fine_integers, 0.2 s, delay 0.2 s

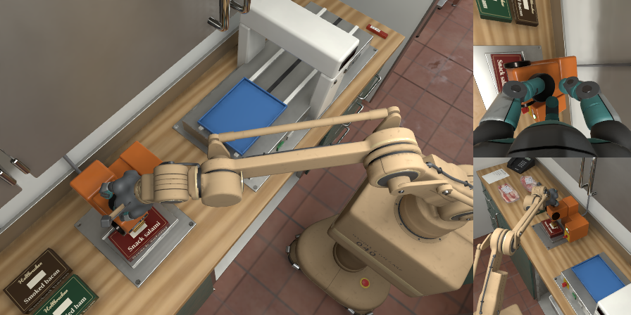R 596 -646 311, 35 -61 -71, -57 -74 35, 27, tips 0 -24 120, 20 11 119, -22 13 120. Camera 653 -258 1125, -36 -26 -89, -64 77 3
59555,-64611,31112,24059,-6479,7302,2701,0,-2374,11990,1977,1141,11947,-2178,1257,12038

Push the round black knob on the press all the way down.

57739,-60529,32956,24287,-4752,8283,3158,0,-2858,12190,1944,1149,11915,-2099,1250,11988
